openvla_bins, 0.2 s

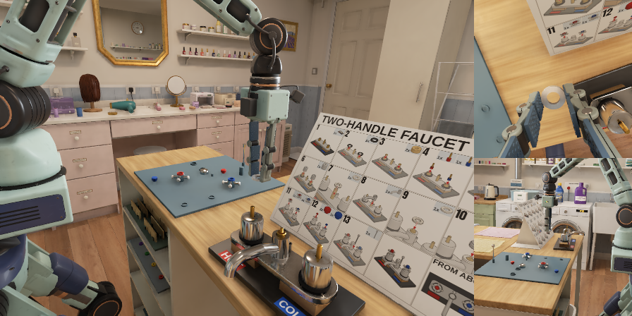R 53 27 626, -3 95 32, 56 28 -78, 31. Base. Camera 362, 3 -95 -31

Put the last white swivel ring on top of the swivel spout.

134 139 91 127 122 127 39 128 128 128
